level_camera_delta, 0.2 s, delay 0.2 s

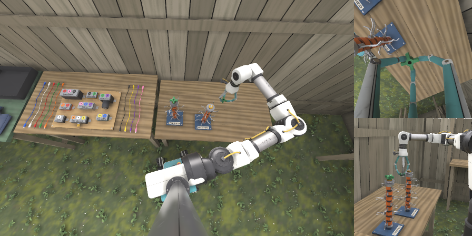R 356 902 499, 1 100 1, 90 -1 43, 36, tips 0 -25 198, 20 12 198, -22 13 199. Base. Camera 1164, -1 93 36, 100 1 0

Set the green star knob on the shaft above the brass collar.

R441420434500493500485t500520495i478485492m523482491 B500500500
